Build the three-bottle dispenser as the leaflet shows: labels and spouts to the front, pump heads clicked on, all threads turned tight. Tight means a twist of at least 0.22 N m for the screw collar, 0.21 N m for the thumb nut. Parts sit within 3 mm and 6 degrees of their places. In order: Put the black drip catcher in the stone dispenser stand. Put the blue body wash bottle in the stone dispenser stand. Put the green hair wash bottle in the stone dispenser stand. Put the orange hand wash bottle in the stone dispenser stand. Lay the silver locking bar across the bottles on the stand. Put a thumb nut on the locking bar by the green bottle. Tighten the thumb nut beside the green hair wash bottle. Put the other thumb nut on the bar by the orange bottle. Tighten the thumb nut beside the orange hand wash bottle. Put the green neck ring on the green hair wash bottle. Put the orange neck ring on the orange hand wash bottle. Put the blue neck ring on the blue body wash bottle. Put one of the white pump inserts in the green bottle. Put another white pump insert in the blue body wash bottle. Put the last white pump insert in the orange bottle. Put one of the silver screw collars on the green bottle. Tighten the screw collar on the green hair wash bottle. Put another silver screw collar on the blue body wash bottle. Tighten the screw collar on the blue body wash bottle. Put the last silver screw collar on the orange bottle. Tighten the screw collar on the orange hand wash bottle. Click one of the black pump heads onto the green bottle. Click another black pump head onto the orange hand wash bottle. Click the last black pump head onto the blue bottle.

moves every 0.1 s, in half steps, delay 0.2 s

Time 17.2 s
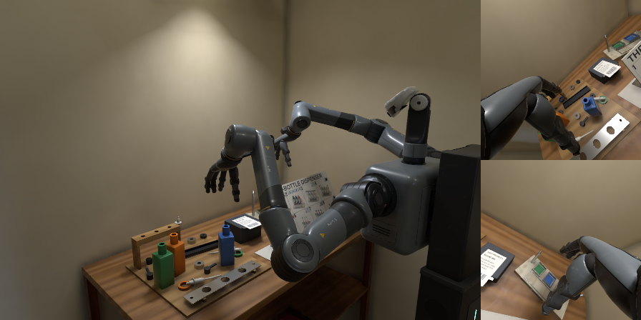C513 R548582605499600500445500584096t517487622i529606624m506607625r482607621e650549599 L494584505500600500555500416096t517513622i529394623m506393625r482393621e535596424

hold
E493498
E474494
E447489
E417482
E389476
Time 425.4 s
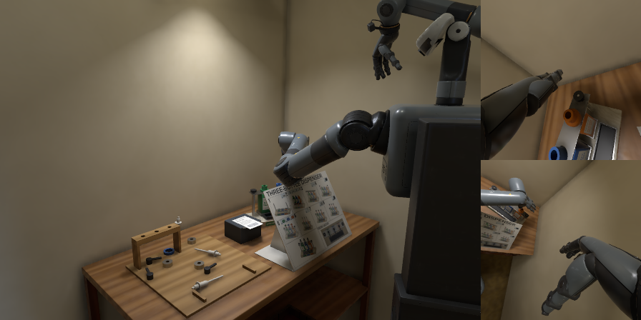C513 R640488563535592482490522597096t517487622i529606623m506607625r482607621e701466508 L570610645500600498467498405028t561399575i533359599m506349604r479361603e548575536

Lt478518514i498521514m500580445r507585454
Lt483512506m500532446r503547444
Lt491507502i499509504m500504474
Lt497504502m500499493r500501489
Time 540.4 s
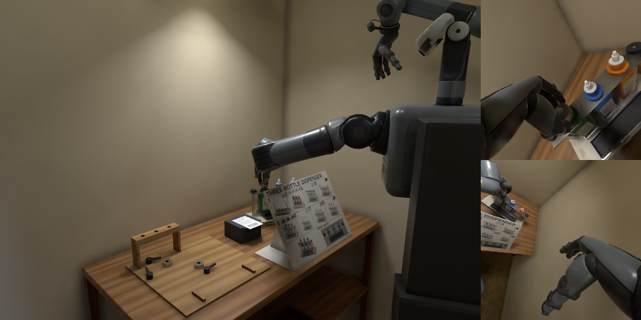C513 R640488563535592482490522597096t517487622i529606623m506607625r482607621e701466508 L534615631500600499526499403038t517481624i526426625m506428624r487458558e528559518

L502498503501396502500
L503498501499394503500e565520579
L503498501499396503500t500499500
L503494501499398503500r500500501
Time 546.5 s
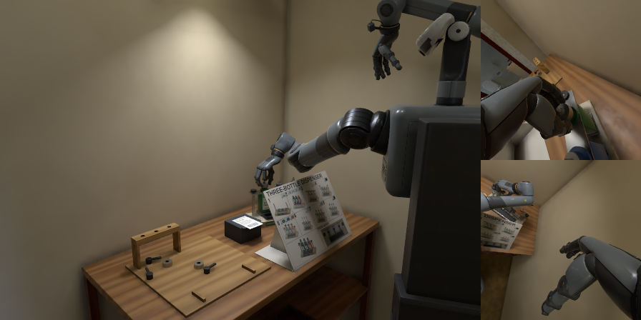C513 R640488563535592482490522597096t517487622i529606623m506607625r482607621e701466508 L534615631500600500585500553035t517479624i526428624m506428624r487460567e564567555

Lt500499500i500499500m500504500
L502500499t500501500m500504500
Lt500494499i500503500m500502500r500500499
Lt501487497i499507499m500504498r500500497
Lt500491498i500505499m500502498
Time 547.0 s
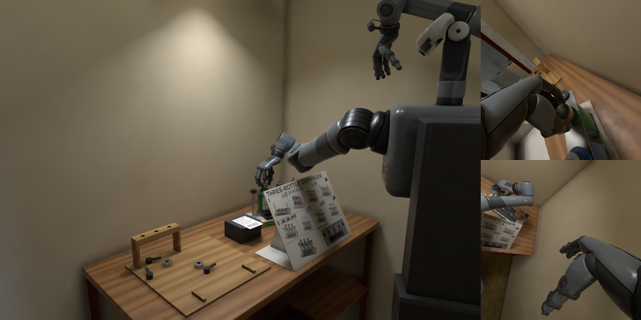C513 R640488563535592482490522597096t517487622i529606623m506607625r482607621e701466508 L534615631500600500585500553032t517478624i526428625m506432625r487460567e564567555

L500500500500504500500t500491498m500503498r500500497
L498500501500536500500t501490498i500505499m500504499r500500497e461512468
L498500501500574500500t501488498i500506499m500505499r500500497
L497500499500594500500t502488497i499507498m500506498r500500497
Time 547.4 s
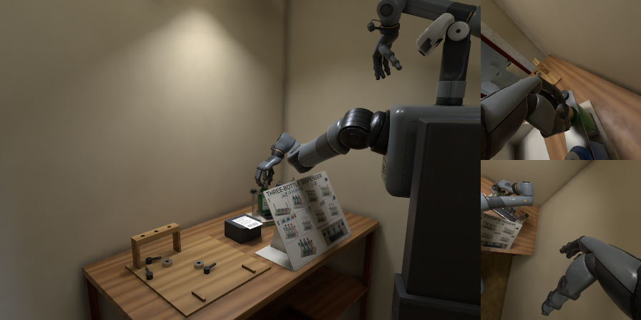C513 R641488563535592482490522597096t517487622i529606623m506607625r482607621e701466508 L534615631500600500587500549029t517475623i526429624m506431624r487460563e563567554

L496500500502600499500t502486497i499508499m500507498r500500497
L497502502499602498500t502484496m500507498e415484417
L497502502499604498500t502482496i499508499m500507498r500499498
L497502502500604500500t502482495r500499498
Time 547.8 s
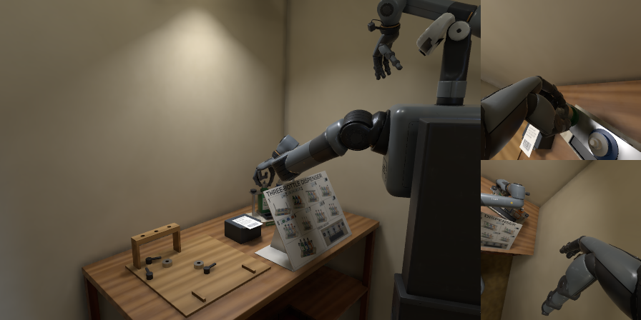C513 R641488563535592482490522597096t517487622i529606623m506607625r482607621e701466508 L534615631500600500598500480028t517476623i526430625m506432624r487459559e547571539

L497502502500606500500
L497502502499604498500
L498504504501602497500r500499499e463446464
L498504504501596497500
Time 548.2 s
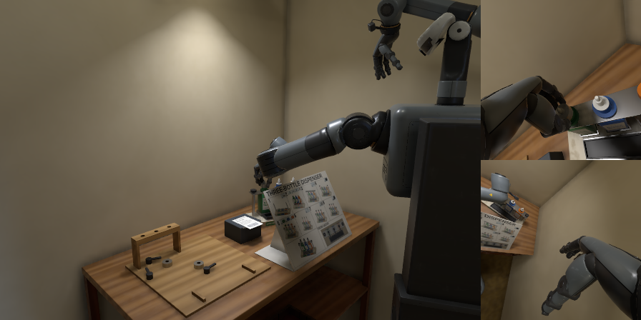C513 R641488562535592482490522597096t517487622i529606623m506607625r482607621e701466508 L534615630499600499555500416027t517475623i526431625m506432624r487459557e532564523

L498504501499584498500
L499502503500556500500
L499502503502524499500
hold
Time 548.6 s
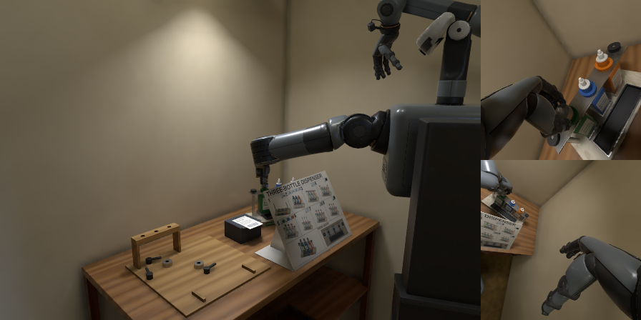C513 R640488563535592483490522597096t517487622i529606623m506607625r482607621e701466508 L534615631499600499492499400027t517475623i526430625m506432624r486458556e526553519

hold
Lt501484496i500507498m500505498
Lt501493498i500503499m500502499
Lt500501500i500499500m500499500
L499502503500492500500
L500502500500462500500t500501500i500498500m500498500e507536493
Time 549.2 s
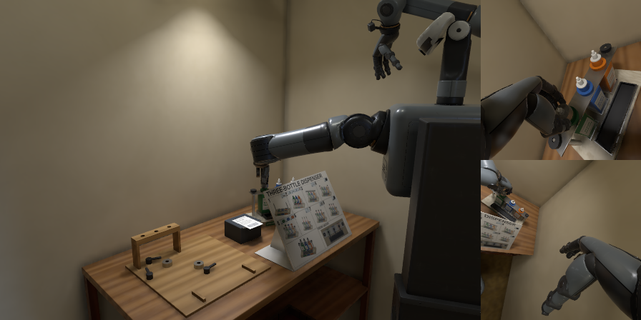C513 R640488563535592482490522597096t517487622i529606623m506607625r482607621e701466508 L534615631500600500486500401028t517476623i526430625m506432624r486458556e526552519

L500502500500428500500t500501500i500497500m500497500
L498500501500408500500t500503500i500496500m500496500
L501498502501400502500t500504500i500496500m500495500r500501504
L504498502502396503500m500496501r500502506
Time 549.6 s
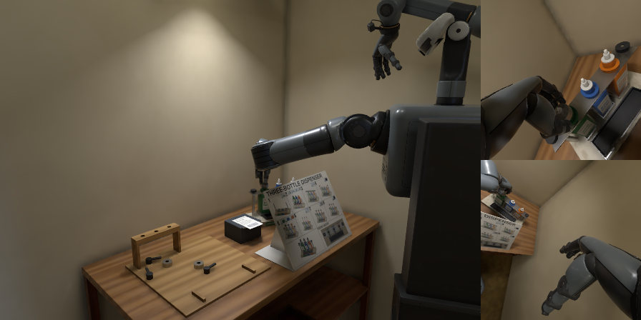C513 R640488563535592482490522597096t517487622i529606623m506607625r482607621e701466508 L534616631500600499514499401033t517478623i526428625m506430624r486458556e527558518

L504496502502394503500t500501500i500499500r500502507
L501496502501394502500r500501506
L503498501501394502500r500500504e568520580
L502498499499396503500
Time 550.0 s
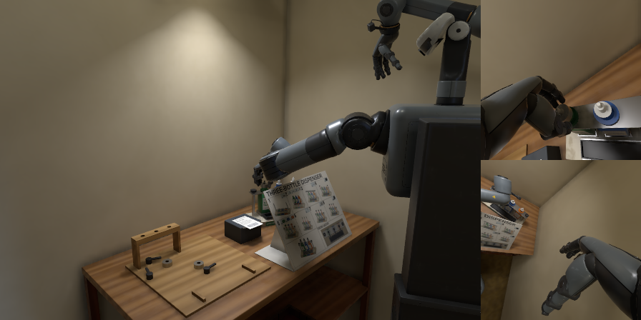C513 R640488563535592482490522597096t517487622i529606623m506607625r482607621e701466508 L534616631500600500579500438041t517482623i526424625m506425625r487460562e536568526

L502496499499400503500r500500501
L504496500498404501500
L503496498498412501500
L503498498498444501500
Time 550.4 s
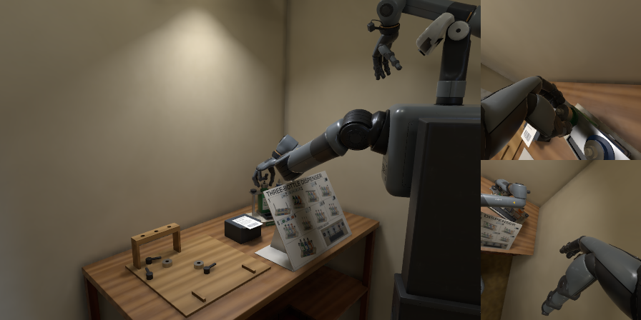C513 R640488563535592482490522597096t517487622i529606623m506607625r482607621e701466508 L534616631501600501599499513041t517482623i526424625m506425625r487460566e552571543

L502498499498478501500
hold
hold
Lt500498500i500502500m500502500
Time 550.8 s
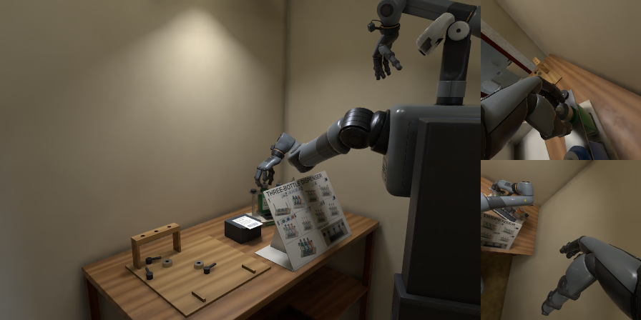C513 R641488563535592482490522597096t517487622i529606623m506607625r482607621e701466508 L534616631500600500585500553041t517482623i526424625m506425625r487460566e564567555

Lt500495500i500505500m500505500
Li500505500m500505500
L502500499t500496500i500505500m500505500
Lt500497500i500501500m500505500
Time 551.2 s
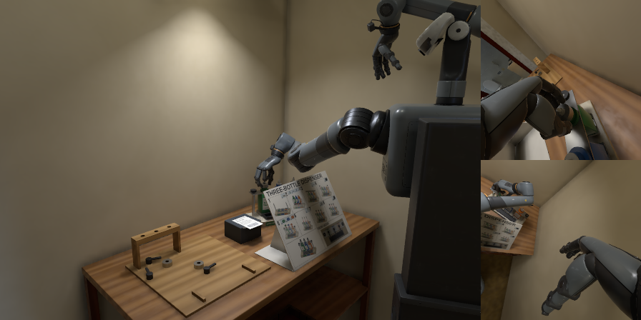C513 R640488563535592482490522597096t517487622i529606623m506607625r482607621e701466508 L534616631500600500585500553037t517480623i526427625m506427625r487460566e564567555

Lt500501500m500505500
Lt500498499i500503499m500501499
Lt501491498i499506499m500503498r500500498
L501500502500506500500t501486498i499508499m500505498r500500497
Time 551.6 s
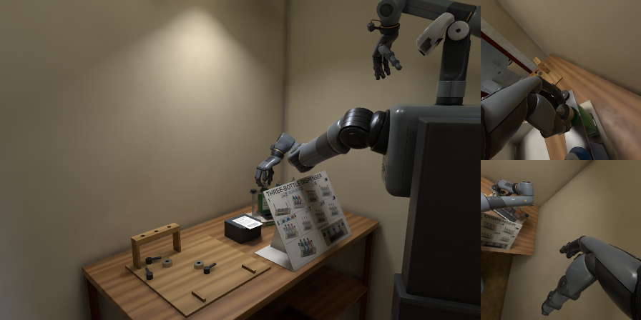C513 R640488563535592482490522597096t517487622i529606623m506607625r482607621e701466508 L534616631500600500585500553031t517478624i526429625m506432625r487460566e564567555

L501500502500538500500t501488498e459516467
L498500501500574500500i499508498m500506498r500500497
L498502501502594499500t501488497i499509497m500507497r500500497
L497502502502600499500t502486496i499510497m500508497r500500497e412502416
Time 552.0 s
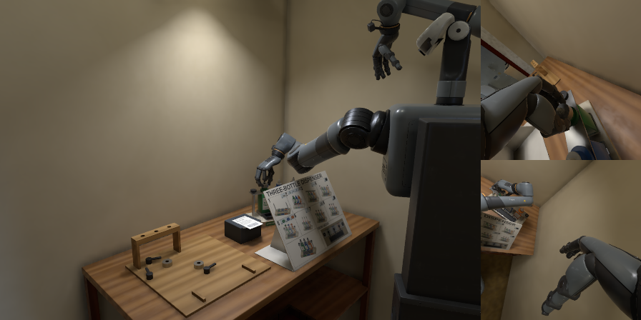C513 R641488563535592482490522597096t517487622i529606623m506607625r482607621e701466508 L534616631500600499590500543028t517475623i526429625m506432625r487460564e561569552

L497502502499602498500t502483496i499510498r500500497
L499502503499602498500
L499502503500602500500i499509498r500499498
L498502504500602500500r500499498e442458435
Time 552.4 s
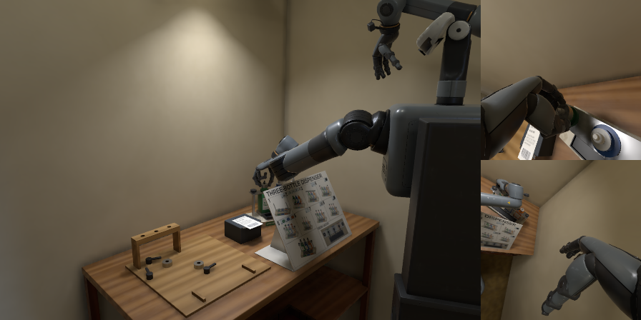C513 R640488562535592482490522597096t517487622i529606623m506607625r482607621e701466508 L534616631500600500595500470028t516476623i526431624m506433624r487460560e542570534

L498504501499602498500
L498504501499602498500
L498504501499594498500t503482496r500499499
L498504501499584498500
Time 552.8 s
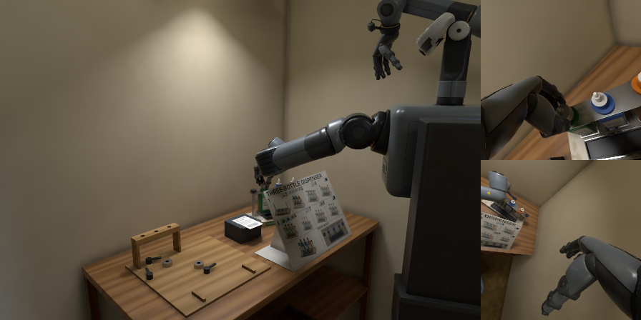C513 R640488562535592482490522597096t517487622i529606623m506607625r482607621e701466508 L534616631499600499546500411028t516476623i526431624m506433624r487459558e530561520

L498504501499556498500
L498502501501522497500
hold
hold
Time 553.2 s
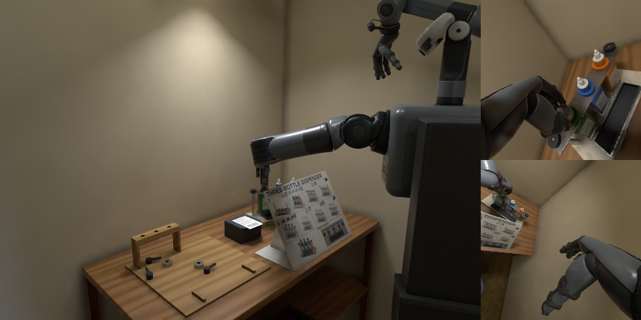C513 R640488563535592482490522597096t517487622i529606623m506607625r482607621e701466508 L534616631499600500488500401027t517476623i526431624m506433624r487458557e526553519

Lt502484496i499508498m500506498r500499500
L501504502498498501500t501493498i500504499m500503499
Lt500501500i500499500m500499500r500501500
L500504500500492500500t500501500r500501500
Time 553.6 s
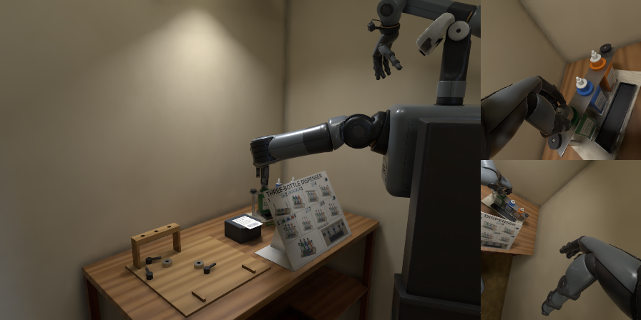C513 R640488563535592482490522597096t517487622i529606623m506607625r482607621e701466508 L534615631500600500486500401028t517476623i526431624m506433624r486457557e526552519

L500504500500462500500t500501500i500498500m500498500e507532488
L500502500500428500500t500501500i500498500m500498500
L500498500501408502500t500503500i500496500m500496500
L501496502501398502500t501504500m500494500r500501504
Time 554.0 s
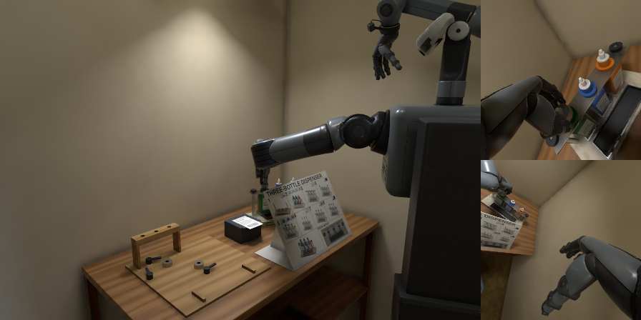C513 R640488563535592482490522597096t517487622i529606623m506607625r482607621e701466508 L534616631501600499505499400032t516479623i526429624m506431624r487458557e526555518

L501498502501396502500t501503500r500501505
R501500502 L501498502502394503500t500501500i500499500r500500507
L501498502500394504500r500500506
L503496501499396503500r500501504
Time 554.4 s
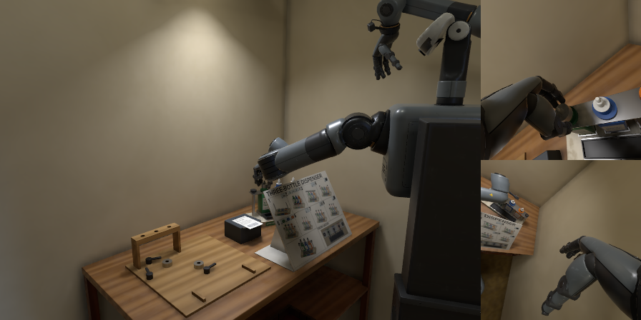C513 R640488563535592482490522597096t517487622i529606623m506607625r482607621e701466508 L534616631501600500572499431040t517482623i526425624m506425624r487459561e533566523

L503496501499396503500r500501502
L504496500499396503500r500500501
L504496500499402503500r500500501
L502496499499412503500
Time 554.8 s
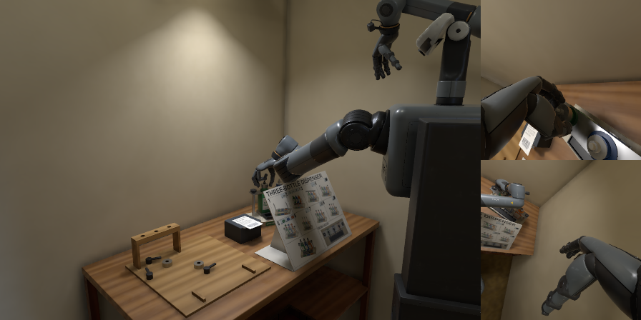C513 R640488563535592482490522597096t517487622i529606623m506607625r482607621e701466508 L534616631501600500600499503041t517482623i526425625m506425624r487460566e548573539

L503496498499442503500
hold
hold
hold
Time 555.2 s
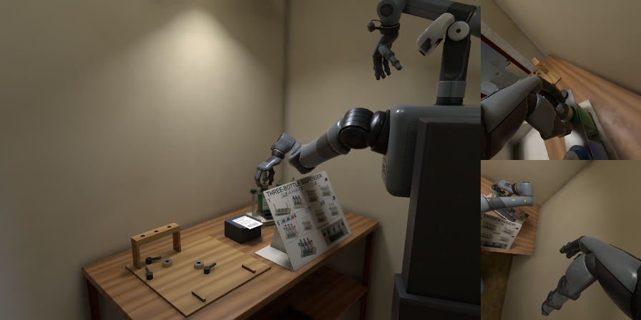C513 R641488563535592482490522597096t517487622i529606623m506607625r482607621e701466508 L534616631500600500585500553041t517482623i526425625m506425624r487460567e565568554

L499500498
hold
hold
L503500501
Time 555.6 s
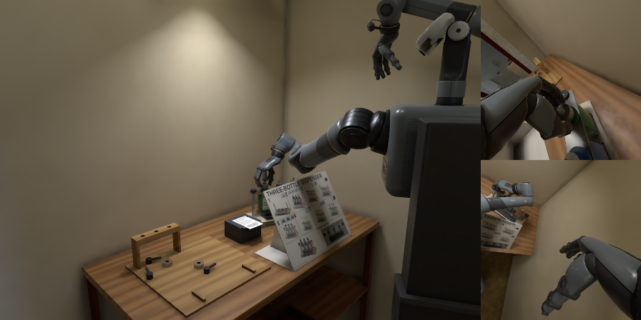C513 R640488563535592482490522597096t517487622i529606623m506607625r482607621e701466508 L534616631500600500585500553041t517482623i526425625m506425624r487460567e565568554

hold
hold
L500500500
hold
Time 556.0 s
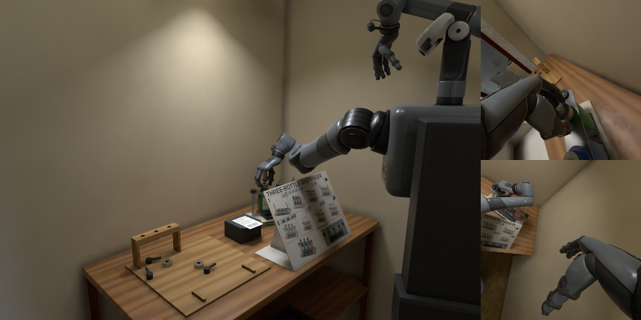C513 R640488563535592482490522597096t517487622i529606623m506607625r482607621e701466508 L534616631500600500585500553041t517482623i526425625m506425624r487460567e565568554

Lt500495500i500505500m500504500
hold
Lm500504500
Lt500496500i500499500m500504500
Li500499500m500504500
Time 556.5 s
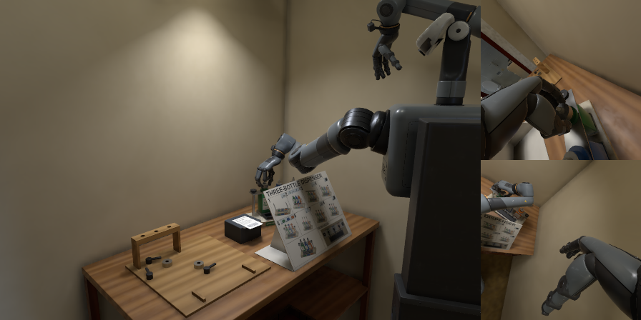C513 R640488563535592482490522597096t517487622i529606623m506607625r482607621e701466508 L534616631500600500585500553033t517478623i526428625m506428624r487460567e565568555

Lt500501500m500504500
Lt501496499i500503499m500501499
Lt501490498i499506499m500504498r500500497
Lt501484496i499509498m500507497
Lt501489497i500506499m500505498r500500497
L500498500500518500500t501489498i500506499m500506499r500500497
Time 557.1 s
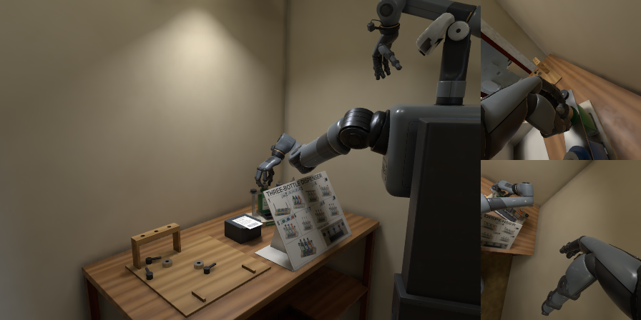C513 R640488563535592482490522597096t517487622i529606623m506607625r482607621e701466508 L534616631500600500585500553029t517475623i526429624m506431624r487460565e565568555

L498500501499556498500r500500497e442522451
L498500501499586498500t501490498r500500497
L497502499500598500500t502488497i499507499m500507498r500500497
L497502502502602499500t502486497i499508499
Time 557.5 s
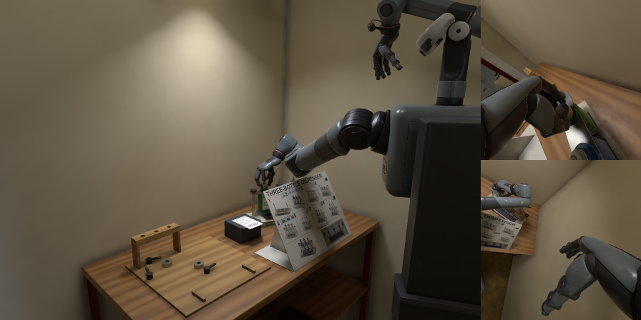C513 R641488563535592482490522597096t517487622i529606623m506607625r482607621e701466508 L534616631500600499596500528029t516475623i526429624m506431624r487460561e560570550

L498502504501602497500t502483495i499508498m500507497r500499498e421484418
L498502504499602498500r500499498
L498504504499602498500t502483496
L498504504499602498500m500506498r500499499
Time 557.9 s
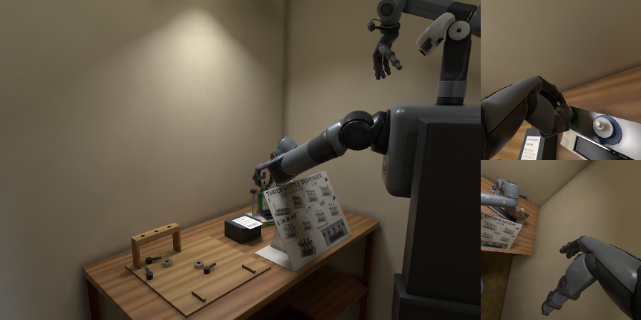C513 R640488562535592482490522597096t517487622i529606623m506607625r482607621e701466508 L534616631500600500588500452028t516475623i526430624m506432624r487459558e541571532

L499502503501604497500e453450457
L499504503501600497500
L499504503499592498500
L499502503499572498500
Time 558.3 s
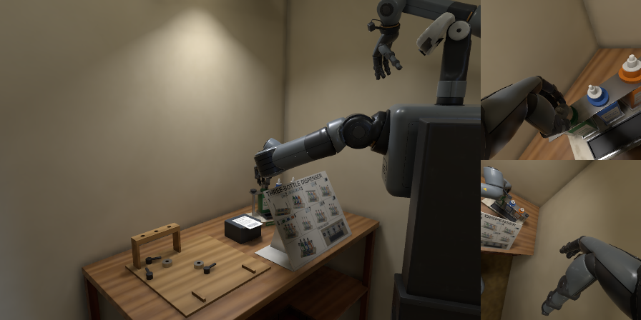C513 R640488562535592483490522597096t517487622i529606623m506607625r482607621e701466508 L534616631499600499528499404028t516476623i526430624m506432624r487458557e530562519

L499502503501538497500
hold
L501502502500500500500
hold
